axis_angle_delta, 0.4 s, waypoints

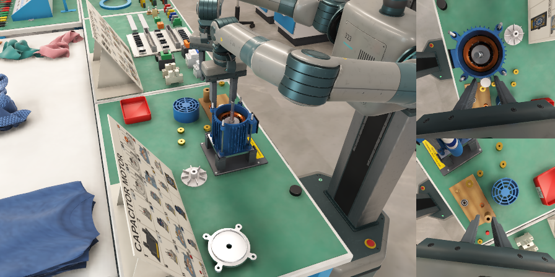R 517 -288 948, 0 1 -100, 79 -61 0, 35. L 542 -76 964, 0 0 -100, 100 0 0, 50. Base. Camera 878 769 1621, -24 -71 -66, -95 32 0

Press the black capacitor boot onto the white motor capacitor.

right position: 0.0 0.0 0.0
left position: -1.0 2.0 13.5; rotation: -0.99 0.16 0.03 0.4
base: 0.0 0.0 0.0
